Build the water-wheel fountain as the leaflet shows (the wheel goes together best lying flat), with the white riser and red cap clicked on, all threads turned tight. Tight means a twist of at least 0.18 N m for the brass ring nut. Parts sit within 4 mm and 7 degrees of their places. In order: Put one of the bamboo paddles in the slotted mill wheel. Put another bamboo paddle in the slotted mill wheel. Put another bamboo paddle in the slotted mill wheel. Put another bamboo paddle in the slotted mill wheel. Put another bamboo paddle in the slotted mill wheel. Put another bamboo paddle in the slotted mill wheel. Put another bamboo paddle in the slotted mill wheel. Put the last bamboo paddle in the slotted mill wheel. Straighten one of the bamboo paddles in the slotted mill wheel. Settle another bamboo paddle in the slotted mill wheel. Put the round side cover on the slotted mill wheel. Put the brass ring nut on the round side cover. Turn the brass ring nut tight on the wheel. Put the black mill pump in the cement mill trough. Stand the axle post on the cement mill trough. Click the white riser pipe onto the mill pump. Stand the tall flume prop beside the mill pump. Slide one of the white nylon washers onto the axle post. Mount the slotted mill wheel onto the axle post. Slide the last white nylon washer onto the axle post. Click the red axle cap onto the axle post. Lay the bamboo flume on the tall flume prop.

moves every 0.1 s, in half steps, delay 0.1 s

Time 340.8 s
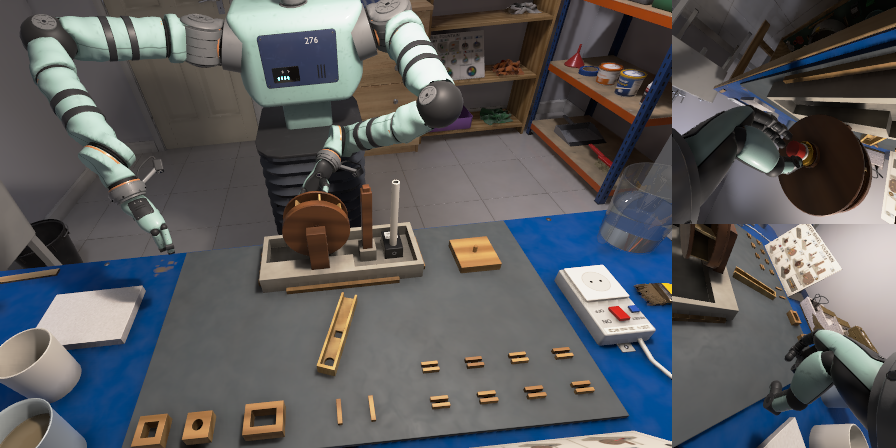C541 R404624382500600500563500422021t513516591i514562591m505537562e352539449 L477628418507498400586450507027t513481604i519439606m503442605e546579430

L499498533t500501500
L501498521
hold
hold
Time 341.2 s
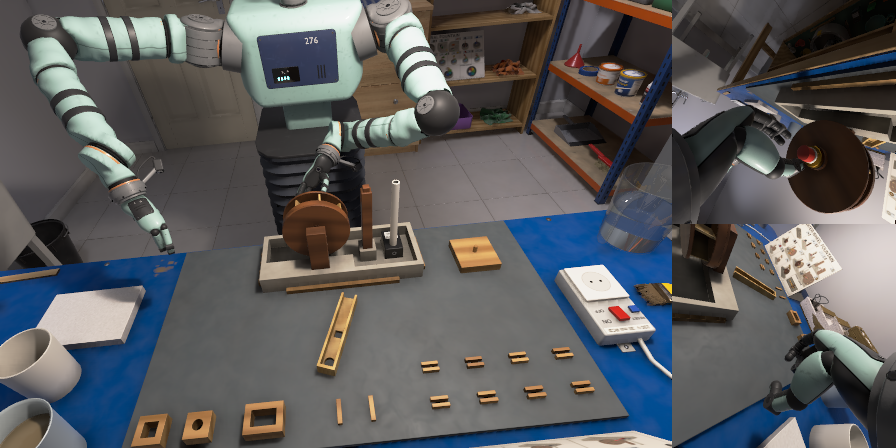C541 R404624382500600500563500422021t513516591i514562591m505537562e352539449 L477628424508498400586450507032t512483604i518438606m504439605e545584431

hold
L499484494503496505500
L497468482511490512500
L494444464519482521500e516464493
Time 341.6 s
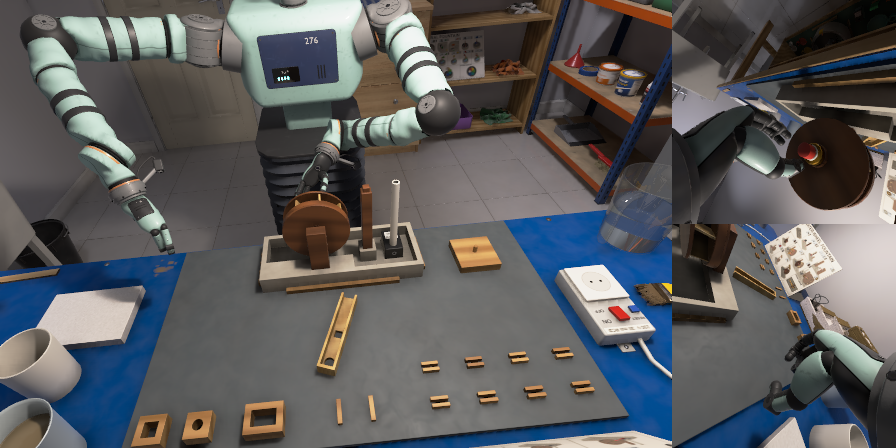C541 R404624382500600500563500422021t513516591i514562591m505537562e352539449 L477626423510501400588452508032t512483604i518438606m504439605e546583431

L492420447526474529500e519452490
L490404437532470534500e520446491
L489398431533468535500e516442490
L490396430533466538500e512436492
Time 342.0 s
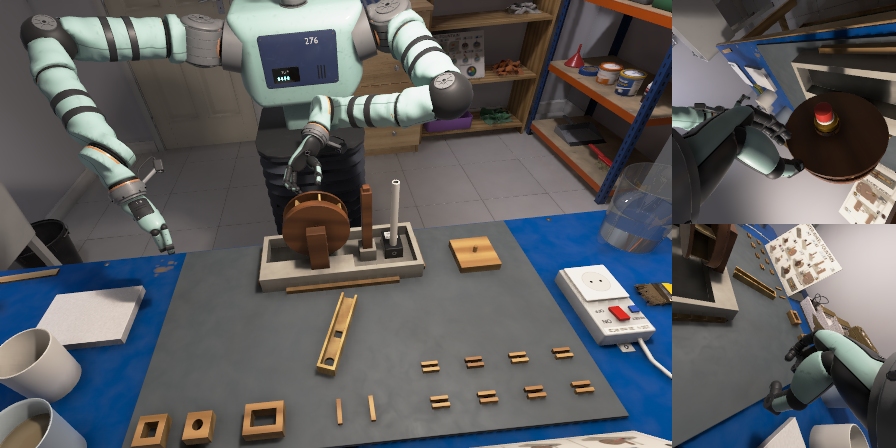C541 R404624382500600500563500422021t513516591i514562591m505537562e352539449 L475609411527526407594470519032t512483604i518438606m504439605e550574429

L496400429535466539500e512436495
L517410426537464541500
L542428423538462542500
L572450425538462542500
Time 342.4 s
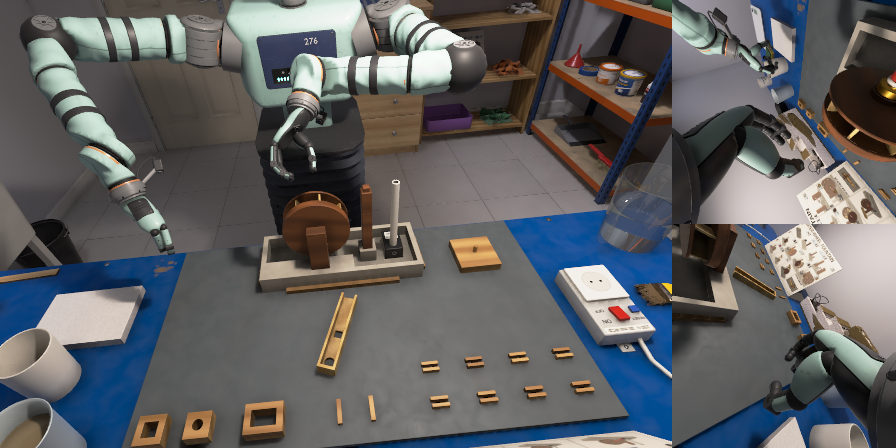C541 R404624382500600500563500422021t513516591i514562591m505537562e352539449 L477590395537560429592490539032t512483604i518438606m504439605e554560428

L594474433537464541500
L609490450537464541500
L617496472537464541500
L618500499537464541500
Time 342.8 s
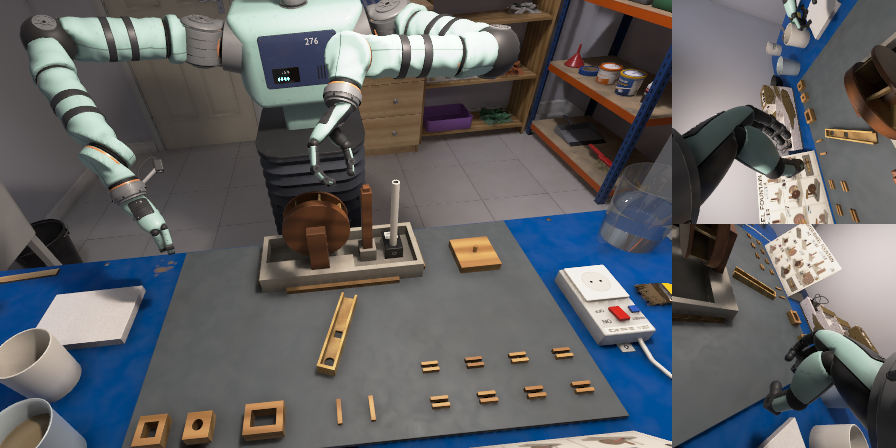C541 R404624382500600500563500422021t513516591i514562591m505537562e352539449 L497587382529587461578502562032t512483604i518438606m504439605e570556436

L616502523535464539500
L609504535533466535500
L596506538530472530500
L571504530523480522500
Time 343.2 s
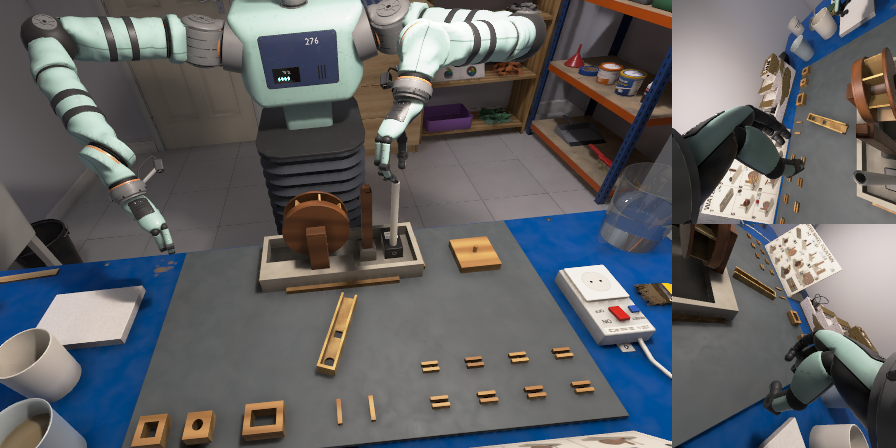C541 R404624382500600500563500422021t513516591i514562591m505537562e352539449 L521588388508599490558503581032t512483604i518438606m504439605e588555453

L543502520515486513500
L519502508
L505500504
L500498503500500500500
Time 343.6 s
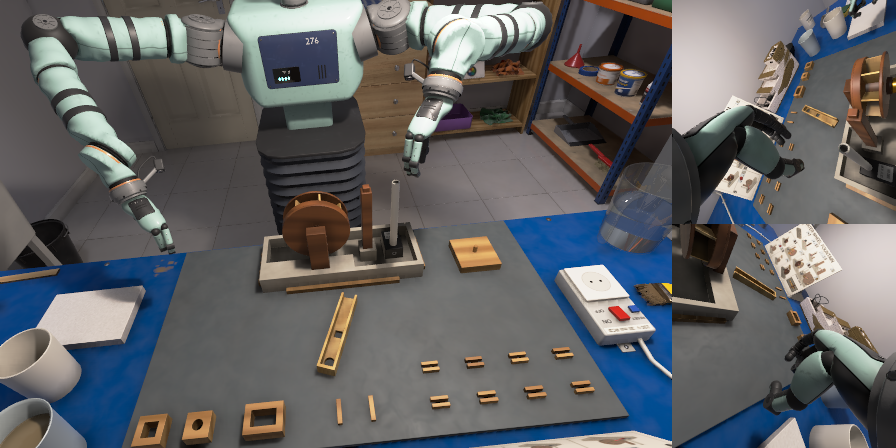C541 R404624382500600500563500422021t513516591i514562591m505537562e352539449 L529589391500600500551501586032t512483604i518438606m504439605e595553462

hold
hold
B501499500
B508496500
B520490500
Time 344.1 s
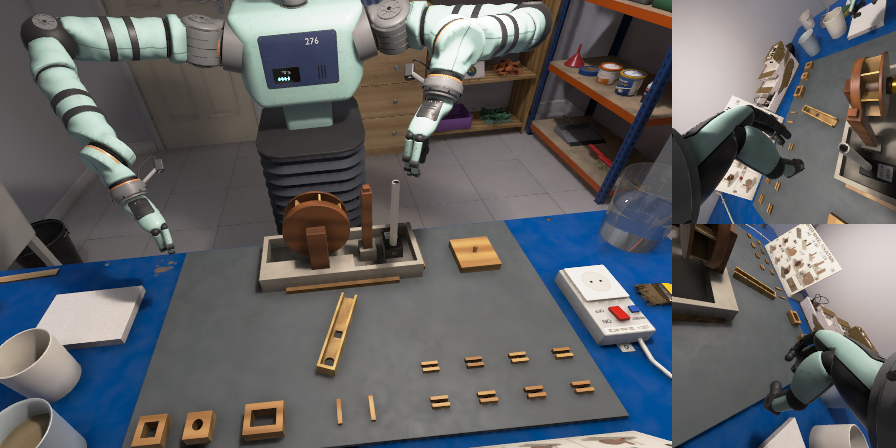C541 R404624382500600500563500422021t513516591i514562591m505537562e352539448 L529589391499600499551501586032t512483604i518438606m504439605e595553462

B533483500
B543478500
B547476500
B544477501
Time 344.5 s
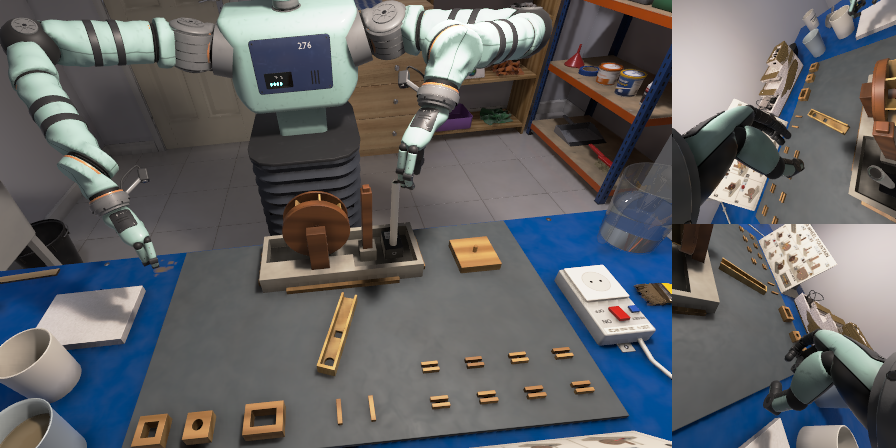C541 R399624369500600500563500422021t513516591i514562591m505537562e346539434 L524589378499600499551501586032t512483604i518438606m504439605e589554448

L502494507500500500500 B537481501
B526487500
B512494500
hold
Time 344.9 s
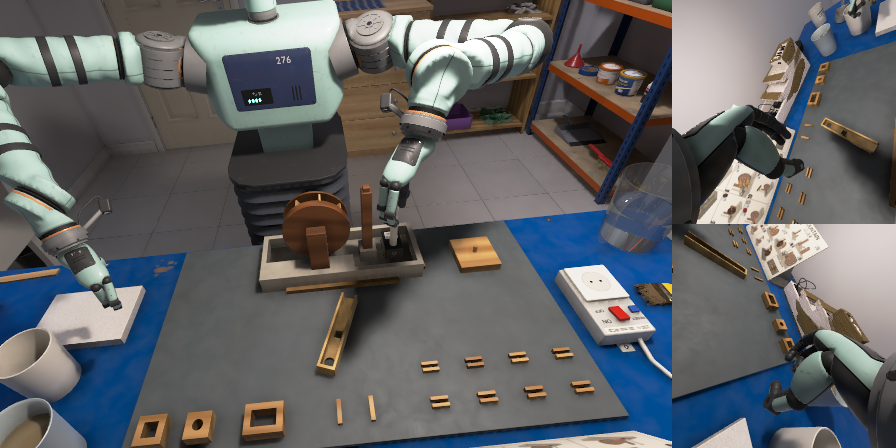C541 R390625350501600501563500422021t513516591i514562591m505537562e339539418 L516589359500600500551500586032t512483604i518438606m504439605e582553432

L504496511
hold
hold
hold
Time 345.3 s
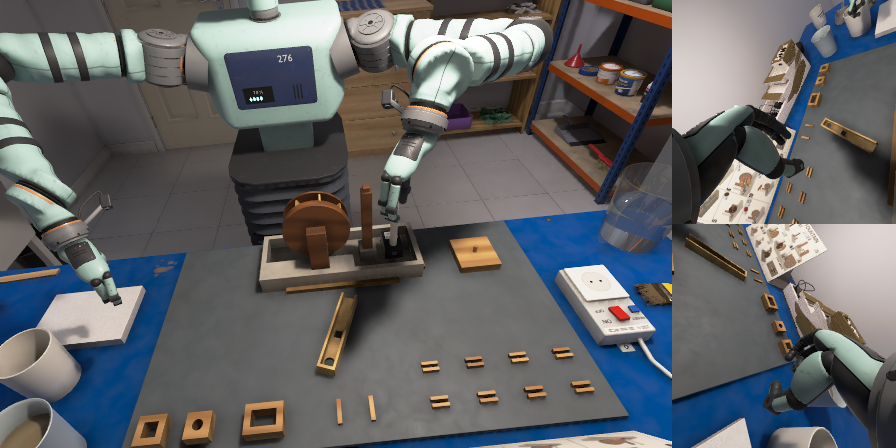C541 R391623352500600500563500423021t513516591i514562591m505537562e339539417 L517588362499600499551501586032t512483604i518438606m504439605e582553431

hold
hold
hold
hold
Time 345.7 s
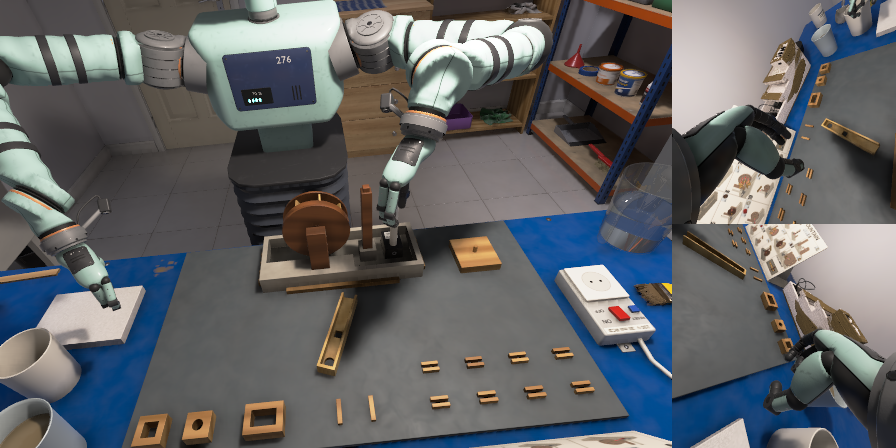C541 R391624351500600500563500423021t513516591i514562591m505537562e339539417 L516589360500600500551500586032t512483604i518438606m504439605e582553431

hold
Rt500499502i500503504m500500503
Rt501493509i500510511m499503517
Rt501483513i502520513m498521536
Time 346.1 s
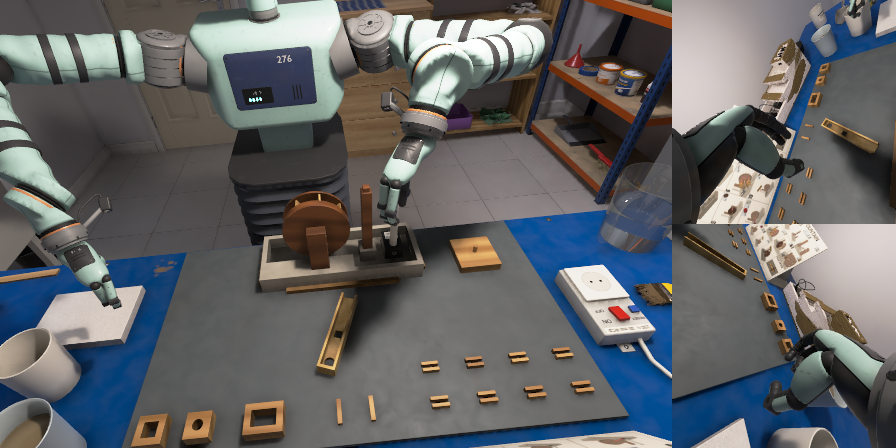C541 R391624351500600500563500423022t513516591i514563593m505536563e339539417 L516589360500600500551500586032t512483604i518438606m504439605e582553431

Rt502477510i503521508m498541538
Rt499482504i504512502m499548524
Ri503506499m500530507
Rt498496499m500517500
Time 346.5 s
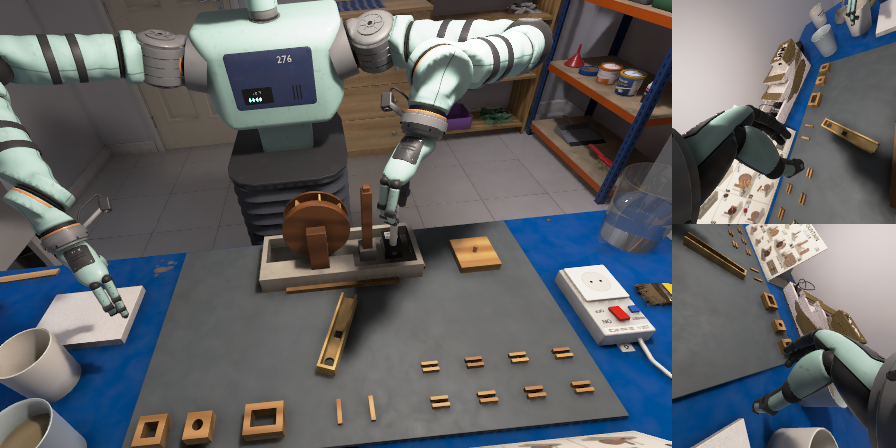C541 R391624351500600500563500423074t515493604i516587605m503573606e339539417 L516589360500600500551500586032t512483604i518438606m504439605e582553431

hold
hold
R519500502499496502500t500502500i500498500m500498499 L515492504
R542504503496492502500t500507501i500493500m500492499 L535486505
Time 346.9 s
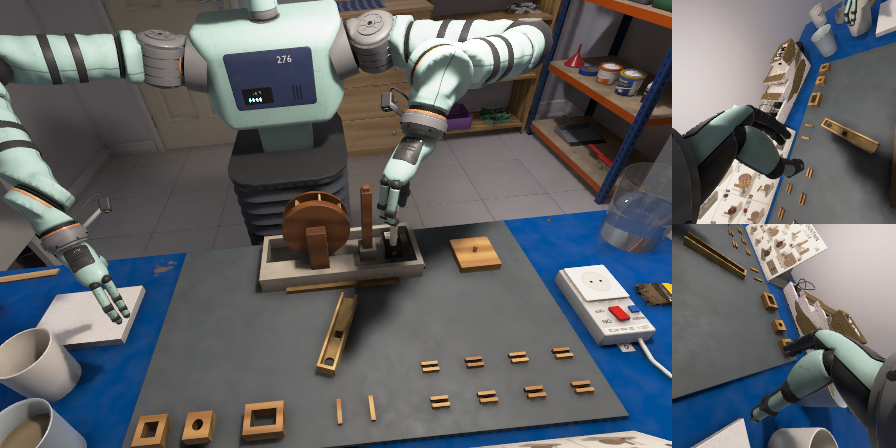C541 R391624351500600500563500423081t513490603i518587605m503589606e339539417 L516589360500600500551500586032t512483604i518438606m504439605e582553431

R576510503495488503500t500513501i500490500m500489500 L559482507
R604514503495482503500t500514500i500491499m500487500 L576476508
R621518501493480505500t500509500i500495499m500492500 L566480508
R625520502491478505500t500509500i500495500 L543484504
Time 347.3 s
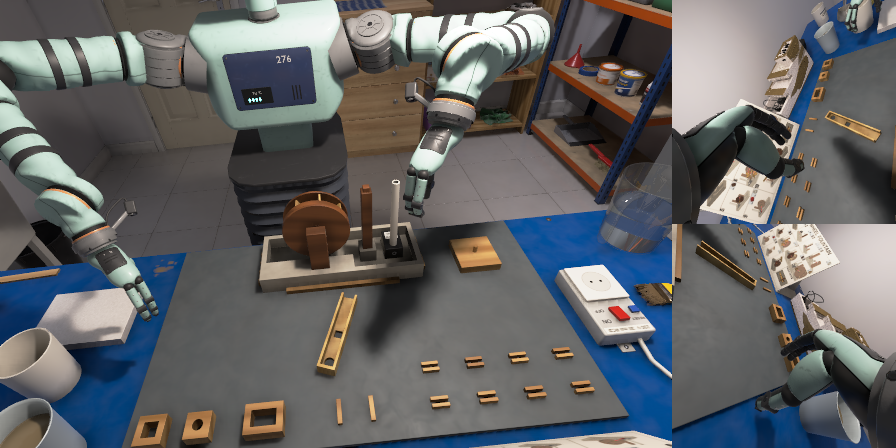C541 R406627351498600497570499429062t513502605i518576605m503578605e345541409 L528586361499600500551500586032t512483604i518438606m504439605e585550439

R627518501492478504500t500503500i500498500m500498500 L519492502
R625520499492478504500t500507500i500496500m500498500
R625520502491478505500t500499500i500498500m500497500 L499496502
R625520502491478505500e598530451 L499496502500502500500
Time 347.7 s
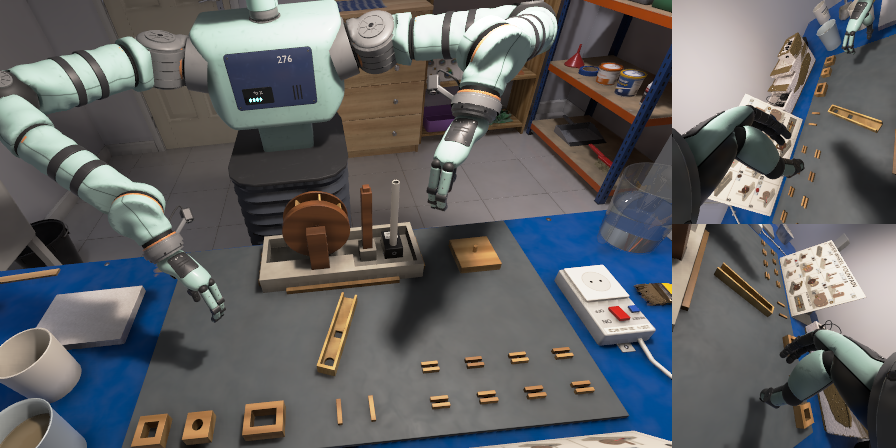C541 R431631351495600492580499440052t513509604i518572605m503573605e360550395 L534584362499600500551500586032t512483604i518438606m504439605e587549442

R625520502492476504500e607526458
R625518502492476504500e609526468 L500498503500500500500
R625518502489478504500e614526478
R622520502489478504500
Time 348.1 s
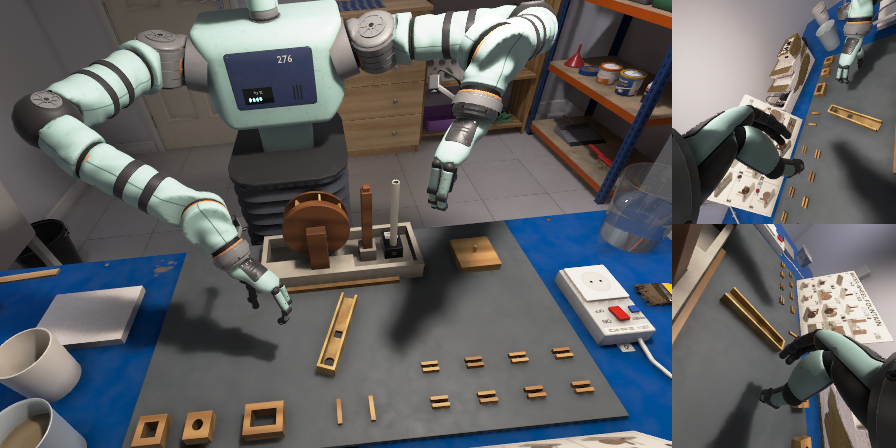C541 R462637350493599485590499457050t513508604i517570605m503571605e383556386 L534584362500600500552500586032t512483604i518438606m504439605e587549442

R611522501492480504500
R595528501493482502500
R557532500
R517530501497496500500
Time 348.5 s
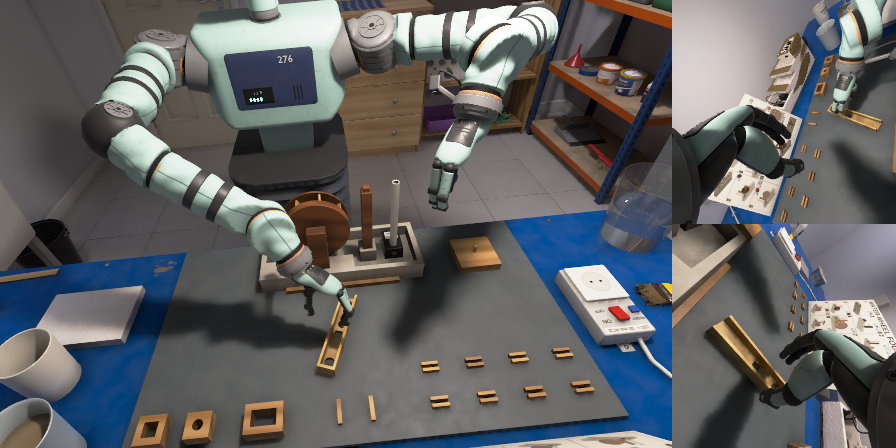C541 R487643350493597478596500471050t513508604i517570605m503571605e408561385 L534584362500600500551500586032t512483604i518438606m504439605e587549442

R497520500
hold
L497496503
L497496503500498500500
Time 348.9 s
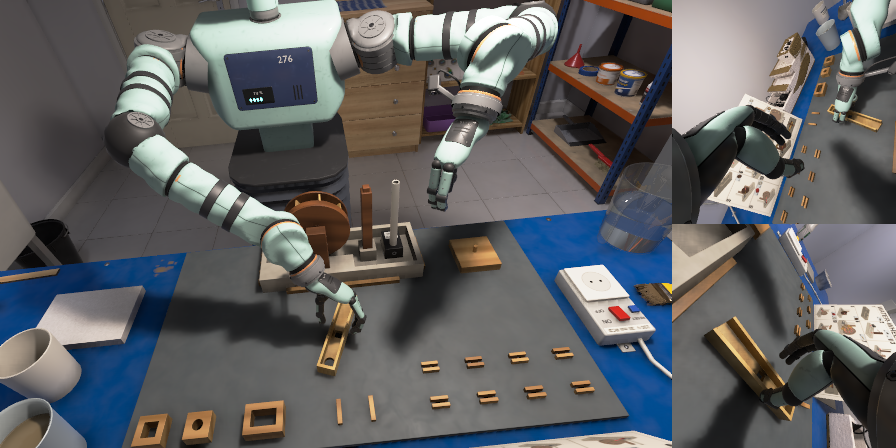C541 R490648350493597477596500473050t513508604i517570605m503571605e411565386 L534584362500600500551500586032t512483604i518438606m504439605e587549442

hold
L499496502
hold
hold
R495498503 L496496502
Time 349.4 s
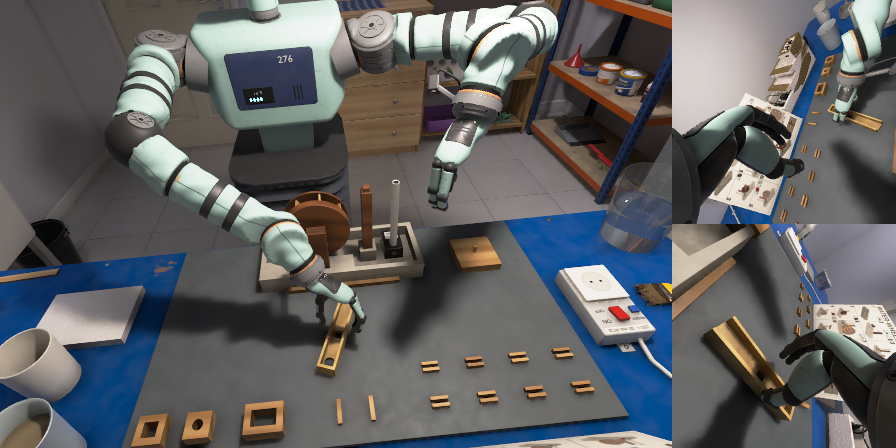C541 R490648350493597477596500473050t513508604i517570605m503571605e411566386 L534584362499600500551500586032t512483604i518438606m504439605e587549442

R493496502 L495496503
hold
hold
R496510505
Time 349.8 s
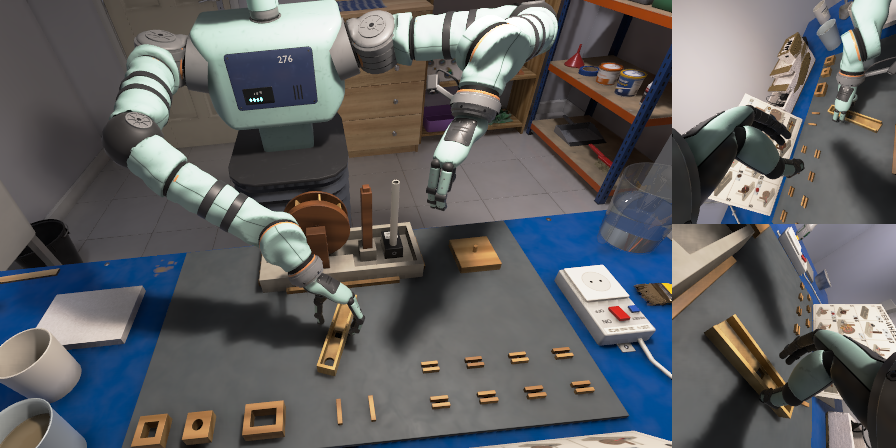C541 R489648350493597477596500473050t513508604i517570605m503571605e411565386 L534584362500600500551500586032t512483604i518438606m504439605e586549442

R496522505
R497526503
R497522503
R497512503
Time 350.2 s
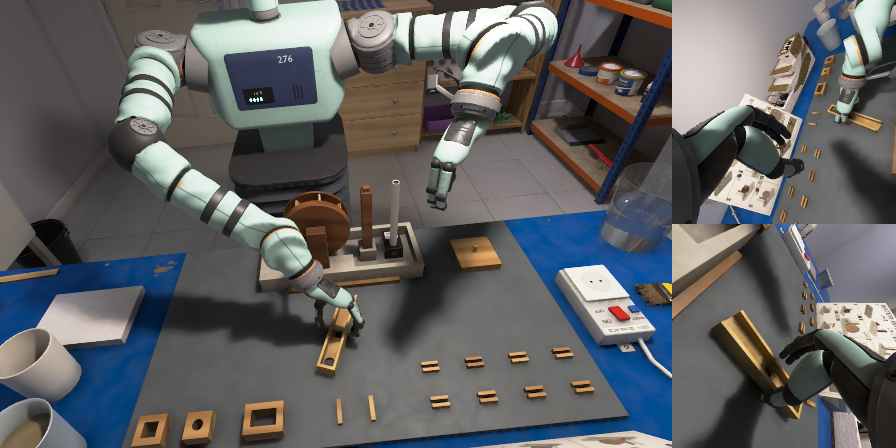C541 R489651350493597477596500473050t513508604i517570605m503571605e411569387 L534584362500600500551500586032t512483604i518438606m504439605e586549442

R499502504498500499500
hold
R497496503
Rt501506500i500494500m500493500
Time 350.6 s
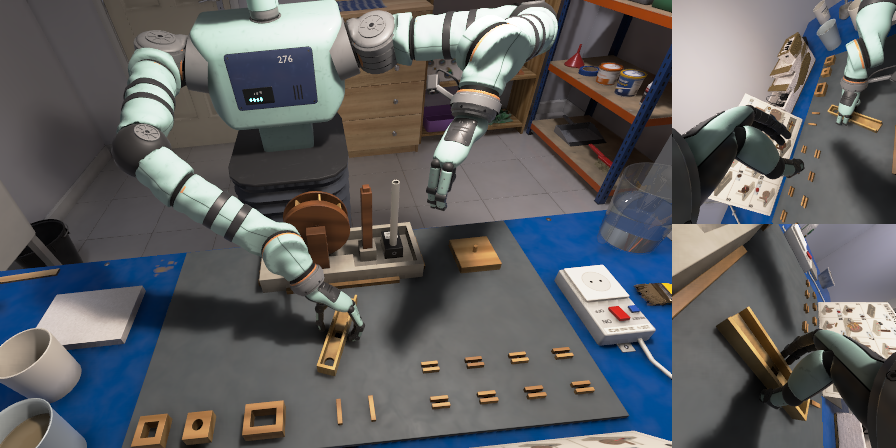C541 R489654350494597477596500473050t513508604i517570605m503571605e411571387 L534584362499600500551500586032t512483604i518438606m504439605e586549442

Rt502519500i501491501m500491502
Rt501519500i502489500m500489500
Rt501518499i501489500m500488499
Rt501520497i500489499m500487497
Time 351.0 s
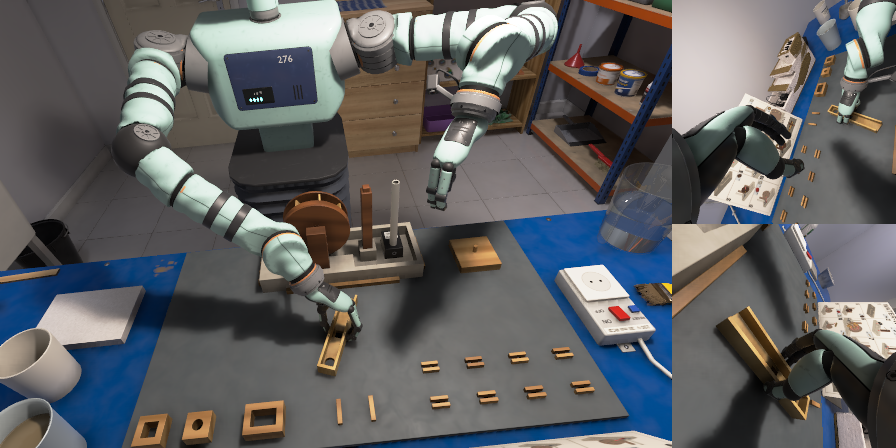C541 R489654350494597477596500473031t514520605i519563606m503563606e411571387 L534584362499600500551500586032t512483604i518438606m504439605e586549442

Rt501524494i500488499m500486496
Rt501526493i500487498m500485495
Rt500527493 L497496500
Rt499527493
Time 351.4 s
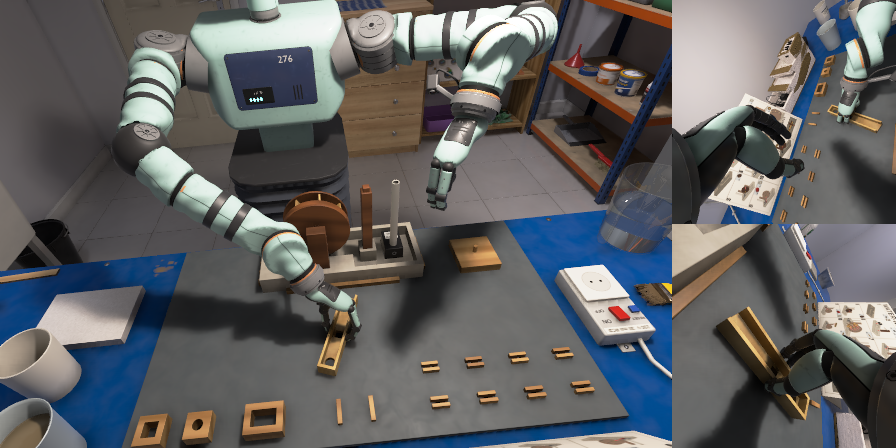C541 R489654350494597477596500473028t514521606i520562607m502562607e411571387 L534584362499600500551500586032t512483604i518438606m504439605e586549442

hold
hold
hold
R497482500
